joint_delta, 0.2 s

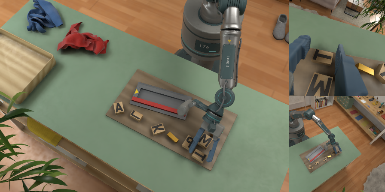R joints -6 49 74 -77 25 -87, 883 -16 63, 74 -34 -58, -40 -92 2, 62. Torso joints 39. Base. Camera 1297 -86 1221, -47 -13 -87, -20 98 -4

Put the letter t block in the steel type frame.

R498499513476495525500 B500500500
